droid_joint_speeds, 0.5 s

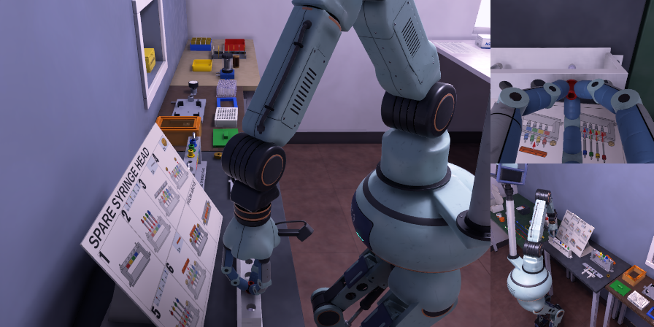R joints -37 28 110 -8 36 -15, 356 285 898, 0 0 -100, 52 85 0, 6, tips 0 -12 146, 9 5 146, -9 5 146. Torso joints 273. Base. Camera 401 823 1452, -5 -87 -49, -100 5 1

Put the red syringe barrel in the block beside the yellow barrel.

[0.00, -0.03, 0.02, 0.00, 0.01, 0.00, 1.00, 0.000, 0.000, 0.000, 0.000, 0.000, 0.000, -0.002, 0.000, 0.000, 0.000, 0.000, 0.000, 0.000]
